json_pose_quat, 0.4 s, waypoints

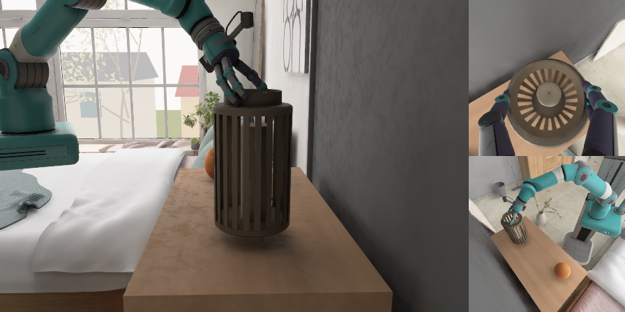R 463 -510 274, 41 -51 -76, -78 -62 -1, 95, tips 0 -56 123, 10 54 124, -10 54 123. Camera 148 -1189 320, 37 90 -21, 92 -38 -1
{"arm": {"position": [0.463, -0.510, 0.274], "rotation": [0.148, 0.844, -0.408, 0.315], "gripper": 0.095, "thumb": [0.000, -0.056, 0.123], "index": [0.010, 0.054, 0.124], "middle": [-0.010, 0.054, 0.123]}}

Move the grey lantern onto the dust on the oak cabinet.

{"arm": {"position": [0.444, -0.555, 0.267], "rotation": [0.164, 0.830, -0.434, 0.309], "gripper": 0.080, "thumb": [0.000, -0.018, 0.123], "index": [0.010, 0.024, 0.125], "middle": [-0.010, 0.023, 0.124]}}
